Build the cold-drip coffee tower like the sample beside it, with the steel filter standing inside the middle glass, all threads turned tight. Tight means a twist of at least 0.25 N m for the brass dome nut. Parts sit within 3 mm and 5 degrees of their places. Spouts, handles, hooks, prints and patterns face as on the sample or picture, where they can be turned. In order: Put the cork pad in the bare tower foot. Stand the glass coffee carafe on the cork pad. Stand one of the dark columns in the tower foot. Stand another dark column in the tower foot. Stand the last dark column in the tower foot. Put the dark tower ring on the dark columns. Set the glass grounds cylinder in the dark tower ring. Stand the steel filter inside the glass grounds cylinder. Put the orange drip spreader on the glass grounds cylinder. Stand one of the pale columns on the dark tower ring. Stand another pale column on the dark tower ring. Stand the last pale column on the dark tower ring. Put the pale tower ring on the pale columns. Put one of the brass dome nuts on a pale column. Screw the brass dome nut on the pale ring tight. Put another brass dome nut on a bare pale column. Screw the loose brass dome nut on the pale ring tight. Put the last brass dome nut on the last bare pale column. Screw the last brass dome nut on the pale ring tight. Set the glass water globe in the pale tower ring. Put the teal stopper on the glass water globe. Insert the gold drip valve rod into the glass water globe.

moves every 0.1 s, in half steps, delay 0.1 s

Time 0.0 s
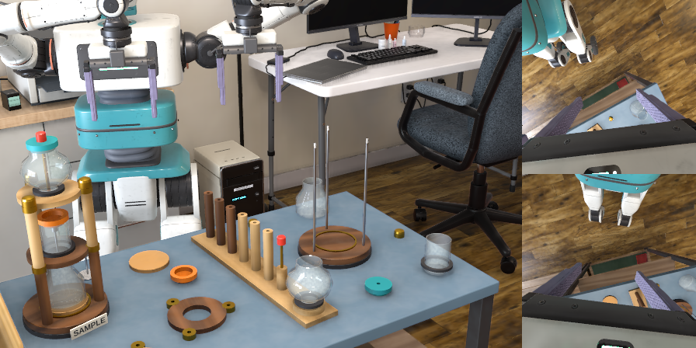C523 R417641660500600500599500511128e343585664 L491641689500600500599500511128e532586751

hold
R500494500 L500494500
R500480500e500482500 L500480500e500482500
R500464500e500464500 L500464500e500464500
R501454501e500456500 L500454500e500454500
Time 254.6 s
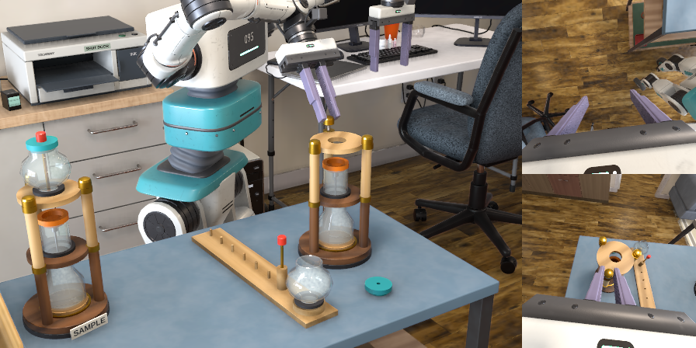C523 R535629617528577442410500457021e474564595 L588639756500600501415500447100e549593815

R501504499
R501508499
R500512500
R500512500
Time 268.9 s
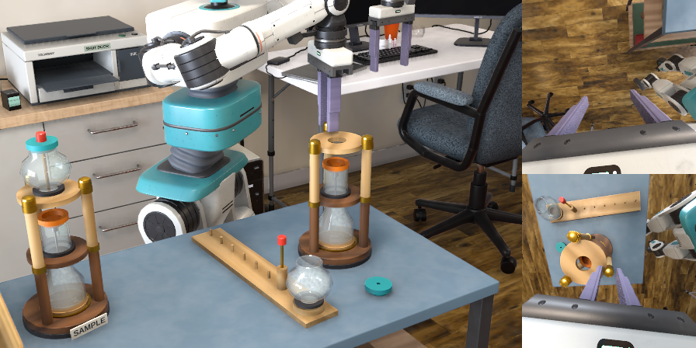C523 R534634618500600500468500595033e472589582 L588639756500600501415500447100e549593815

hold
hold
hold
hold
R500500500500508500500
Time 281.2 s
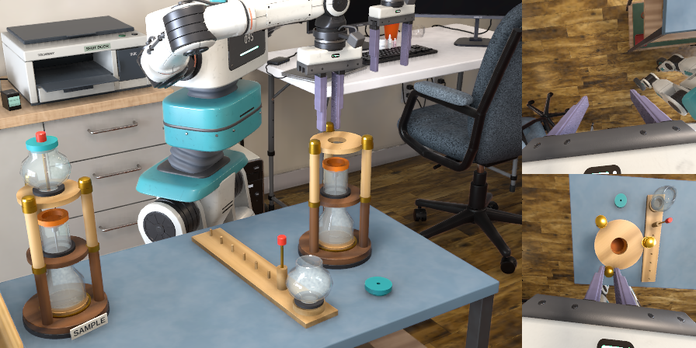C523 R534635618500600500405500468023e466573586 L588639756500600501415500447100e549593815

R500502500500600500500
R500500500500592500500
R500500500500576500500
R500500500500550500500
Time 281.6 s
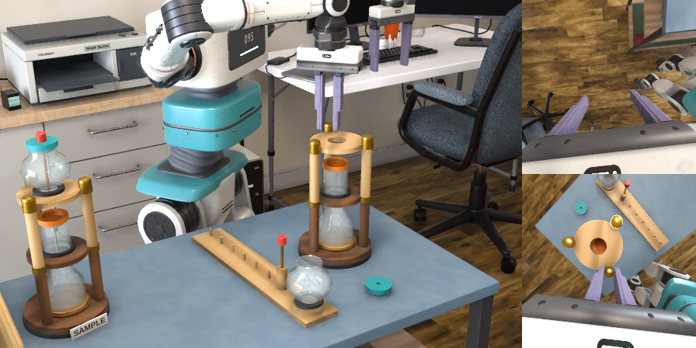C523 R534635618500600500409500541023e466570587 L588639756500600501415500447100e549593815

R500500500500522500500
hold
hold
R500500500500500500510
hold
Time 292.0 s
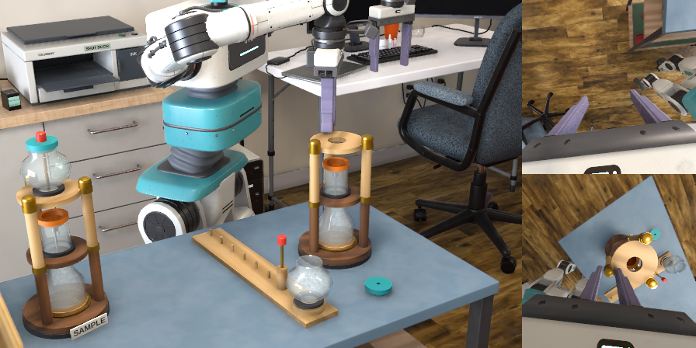C523 R534634618500600500486500401033e468578584 L588639756500600501415500447100e549593815

hold
R500500500500502500468
hold
hold
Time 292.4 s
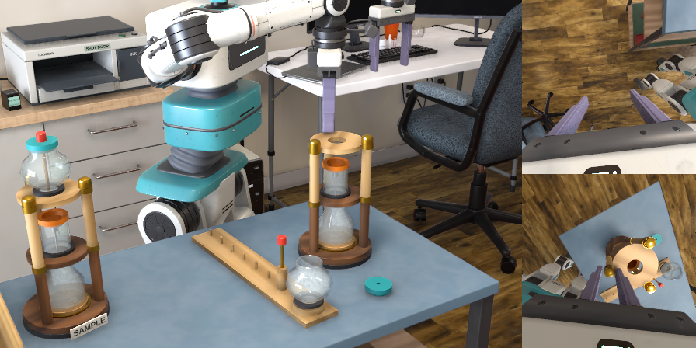C523 R534635618500600500491500400033e468578584 L588639756500600501415500447100e549593815

hold
hold
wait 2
R500502500
R500506500500506500500
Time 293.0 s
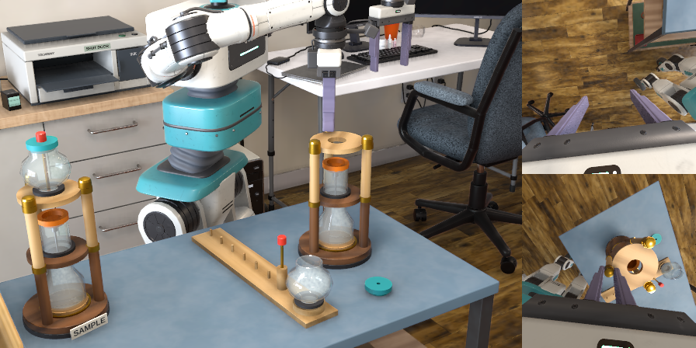C523 R534635618500600500490500400023e468578584 L589639756500600501415500447100e549593815

R500506500500542500500
R500506500500580500500
R500506500500596500500
R500506500500594500500e493486504
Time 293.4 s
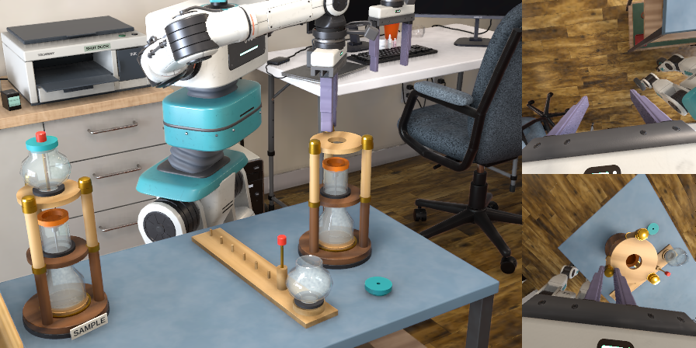C523 R534635618500600500461500408023e468577584 L588639756500600501415500447100e549593815

R500506500500560500500
R500506500500522500500
hold
hold
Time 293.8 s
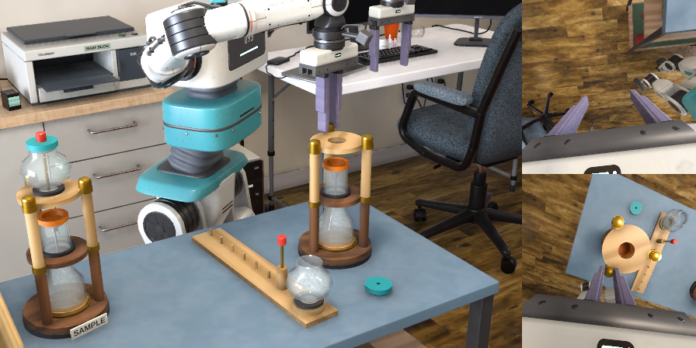C523 R534635618500600499425500433022e467575585 L588639756500600501415500447100e549593815

R500504500501520501500
R500504500501534501500
R500504500500526500500
hold
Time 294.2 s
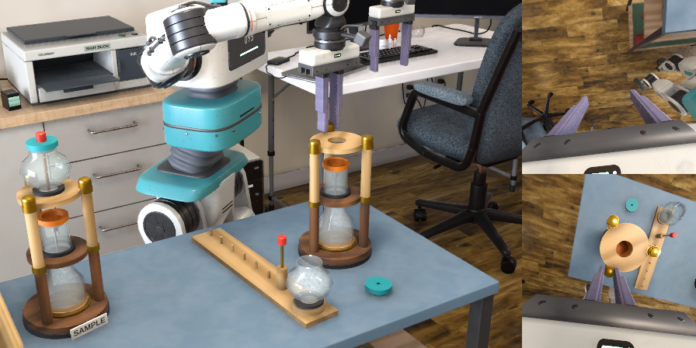C523 R534635618500600500418500443022e467575585 L588639756500600501415500447100e549593815

hold
R500504500500516500500
R500504500500528500500
R500504500501522501500
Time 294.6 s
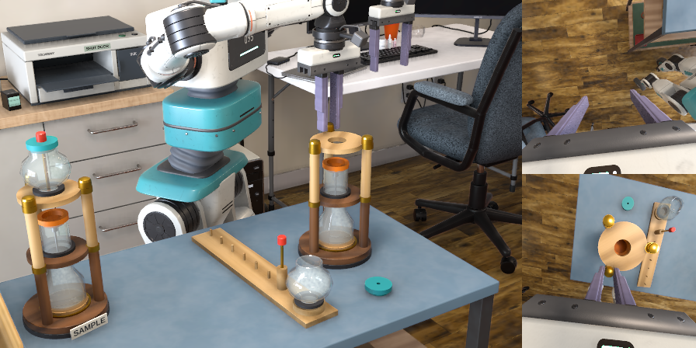C523 R534635618500600499414500449022e467575585 L588639756500600501415500447100e549593815

hold
hold
R500502500500502500500
R500500500500500500510
hold
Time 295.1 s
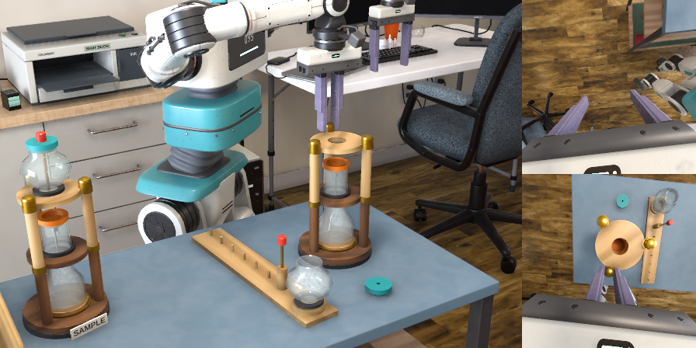C523 R534635618500600500410500456021e467574585 L588639756500600501415500447100e549593815

hold
hold
R500498500
R500486500
R500472497
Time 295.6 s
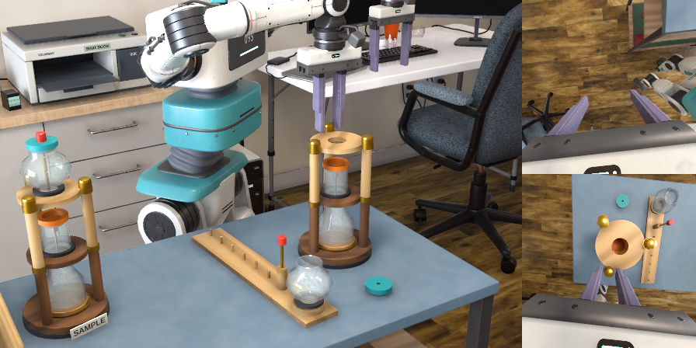C523 R534635618500600500410500456031e467574585 L588639756500600501415500447100e549593815

R499462487499500499500
R493458470
R488466439494500497500
R484480412492500497540e459502487
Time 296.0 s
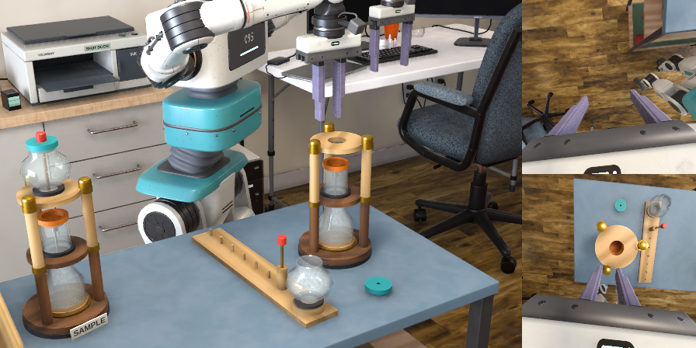C523 R534627614501600499410500456031e465573586 L589639756500600501415500447100e549593815

R481494398490500496540
R481502395490500496540
R480512394490500496540
R481518395490500496527
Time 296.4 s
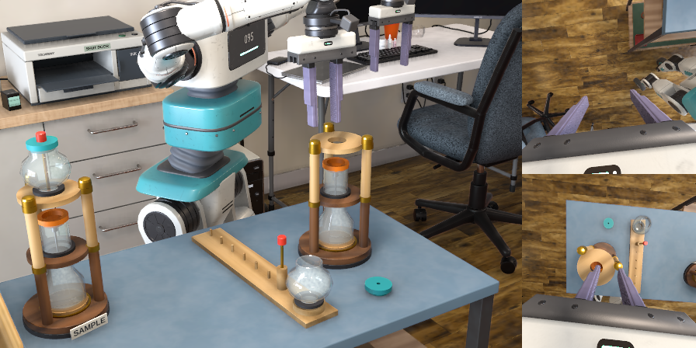C523 R530625593504600493410500456053e456575582 L588639756500600501415500447100e549593815

R481526398490500496500
R481534401489502497500
R483542405489502497500e468526490
R484548407490500496500e469524491
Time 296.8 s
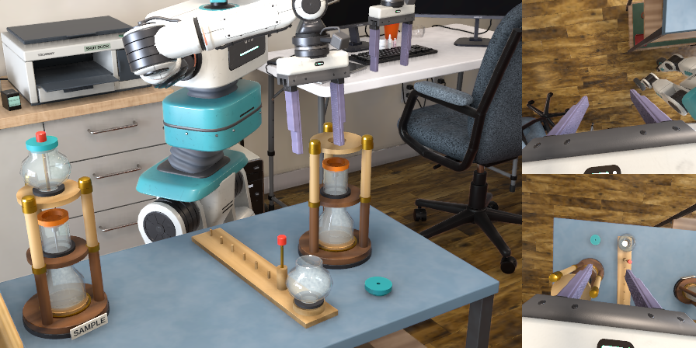C523 R525630571507599486410500456080e448582578 L588639756500600501415500447100e549593815

R485556414490500496500e472530491
R487566421493500496500e476530493
R488578433493500496500
R489584443
